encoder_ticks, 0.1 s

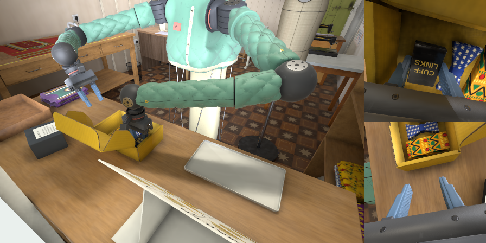R joints 73 39 -78 106 94 -72 -38, 730 -16 987, -9 46 -88, 98 19 0, 50. L joints 75 51 -92 112 75 -80 73, 695 223 870, 0 -1 -100, 19 -98 1, 49. Torso joints 720. Base. Camera 1024 727 1390, -62 -52 -59, -65 76 0
2874,2487,1165,3255,3116,1229,1618,50,2902,2634,1000,3328,2906,1135,2883,49,720,0,0,2048

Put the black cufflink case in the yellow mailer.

2874,2487,1165,3255,3116,1230,1618,50,2900,2634,999,3327,2904,1137,2881,60,720,0,0,2048
